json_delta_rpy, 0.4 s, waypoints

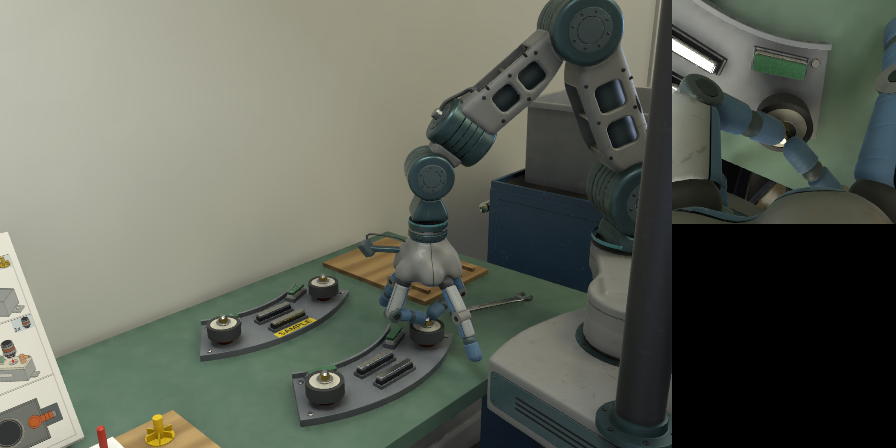R 335 143 39, 1 0 -100, 1 -100 0, 6, tips 0 -12 128, 111 0 148, 0 13 127, -112 0 148. Camera -448 787 582, 80 -49 -34, -53 -85 -4

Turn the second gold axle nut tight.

{"arm": {"position": {"x": -0.4, "y": 0.5, "z": 0.0}, "rotation": {"roll": -0.1, "pitch": 0.1, "yaw": -17.6}, "grip": 0.00, "thumb": {"thumb_x": 0.0, "thumb_y": 1.0, "thumb_z": -0.1}, "index": {"index_x": -0.4, "index_y": 0.0, "index_z": 0.3}, "middle": {"middle_x": 0.0, "middle_y": -1.6, "middle_z": -1.2}, "ring": {"ring_x": 0.4, "ring_y": 0.0, "ring_z": 0.3}}}
